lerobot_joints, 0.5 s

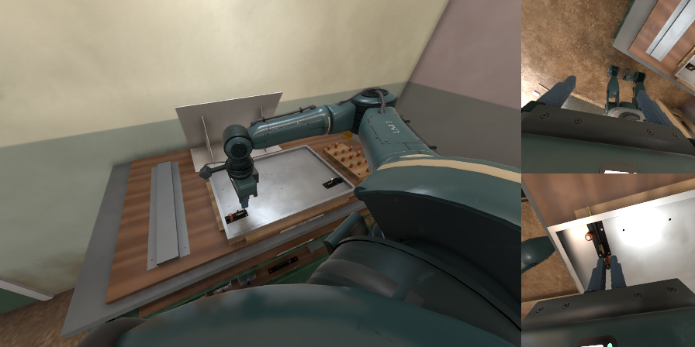R joints 92 57 -101 121 86 -82 -11, 384 -221 72, 0 0 -100, 97 -26 0, 10. L joints 150 55 -113 110 -49 105 -126, 333 249 372, 0 0 -100, 0 -100 0, 110. Torso joints 389. Base. Head -39 42. Camera 94 -53 484, 58 -47 -67, -63 -78 0
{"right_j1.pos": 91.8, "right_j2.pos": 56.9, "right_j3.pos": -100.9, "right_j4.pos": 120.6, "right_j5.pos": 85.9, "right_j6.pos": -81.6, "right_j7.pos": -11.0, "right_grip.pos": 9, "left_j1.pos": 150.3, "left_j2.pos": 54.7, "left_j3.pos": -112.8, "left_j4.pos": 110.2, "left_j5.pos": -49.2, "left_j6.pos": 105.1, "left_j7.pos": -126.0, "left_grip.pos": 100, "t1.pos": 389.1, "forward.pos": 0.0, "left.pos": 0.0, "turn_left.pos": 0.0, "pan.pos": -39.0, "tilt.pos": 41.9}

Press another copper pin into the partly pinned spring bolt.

{"right_j1.pos": 90.8, "right_j2.pos": 56.5, "right_j3.pos": -101.3, "right_j4.pos": 120.0, "right_j5.pos": 84.9, "right_j6.pos": -80.7, "right_j7.pos": -11.1, "right_grip.pos": 0, "left_j1.pos": 150.3, "left_j2.pos": 54.7, "left_j3.pos": -112.8, "left_j4.pos": 110.2, "left_j5.pos": -49.2, "left_j6.pos": 105.1, "left_j7.pos": -126.0, "left_grip.pos": 100, "t1.pos": 389.1, "forward.pos": 0.1, "left.pos": 0.0, "turn_left.pos": 0.0, "pan.pos": -38.9, "tilt.pos": 41.8}
